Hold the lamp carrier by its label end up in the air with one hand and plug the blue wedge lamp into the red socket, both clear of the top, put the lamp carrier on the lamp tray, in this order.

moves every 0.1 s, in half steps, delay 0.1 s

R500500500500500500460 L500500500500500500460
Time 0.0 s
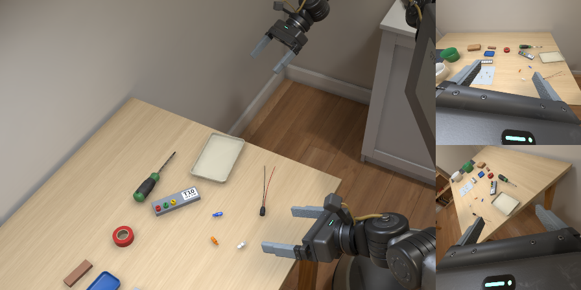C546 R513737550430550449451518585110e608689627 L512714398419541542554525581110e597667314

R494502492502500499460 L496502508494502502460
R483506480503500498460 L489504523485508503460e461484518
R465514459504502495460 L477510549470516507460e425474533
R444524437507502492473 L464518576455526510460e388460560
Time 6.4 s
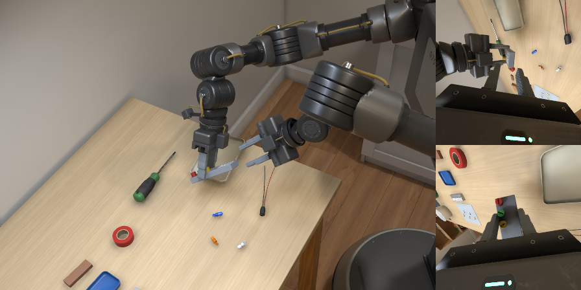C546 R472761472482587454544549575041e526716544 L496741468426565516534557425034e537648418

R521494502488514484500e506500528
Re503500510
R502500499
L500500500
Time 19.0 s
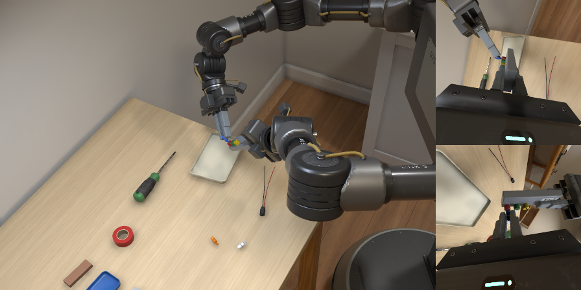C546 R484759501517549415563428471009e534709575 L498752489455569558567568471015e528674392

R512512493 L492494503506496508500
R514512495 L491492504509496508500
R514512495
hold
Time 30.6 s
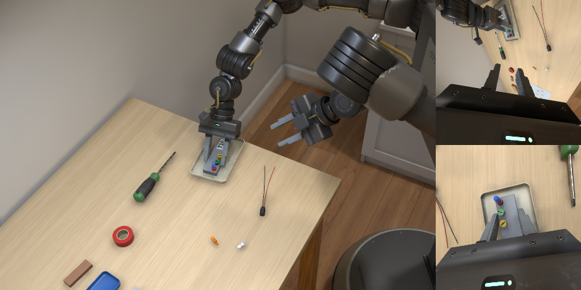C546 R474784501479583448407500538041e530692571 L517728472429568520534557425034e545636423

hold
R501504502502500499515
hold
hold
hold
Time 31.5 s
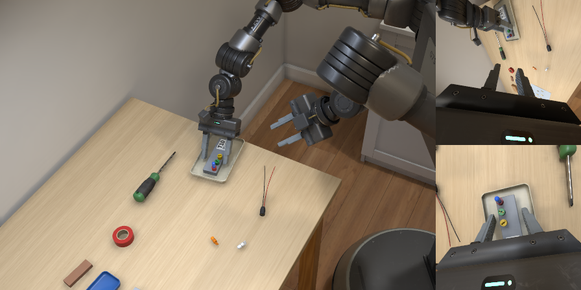C546 R475781502479583448407500538056e530690571 L517728472429568520534557425034e545636423

R507398520500500500524
R512386526
R514390529
R512412526
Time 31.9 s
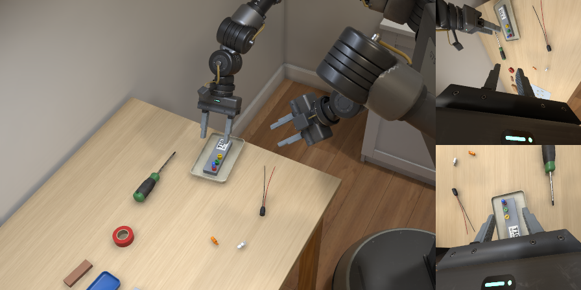C546 R476762506479583448407500538065e534679578 L517728472429568520534557425034e545636423

R507442517e520456517
R503472508
hold
hold
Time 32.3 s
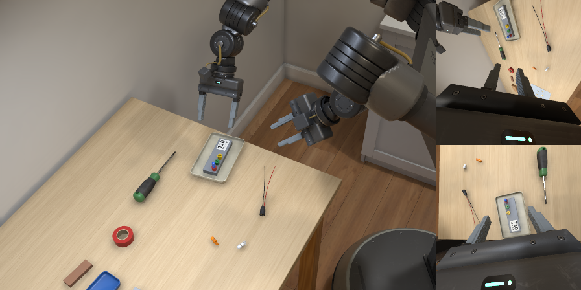C546 R478752509479583448407500538080e538670582 L517728472429568520534557425034e545636423

hold
hold
hold
hold
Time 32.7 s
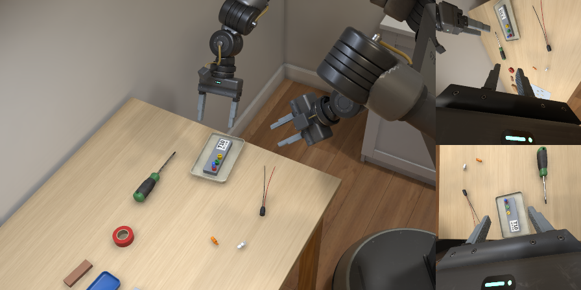C546 R478752509479583448407500538080e538670582 L517728472429568520534557425034e545636423

hold
hold
hold
hold
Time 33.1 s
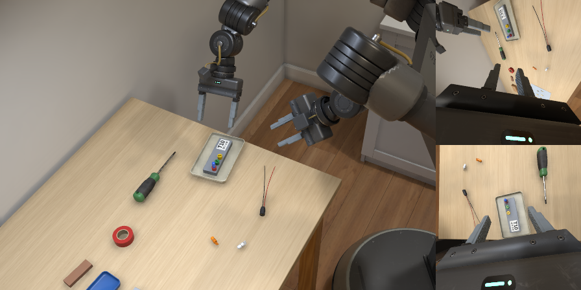C546 R478752509479583448407500538080e538670582 L517728472429568520534557425034e545636423

done
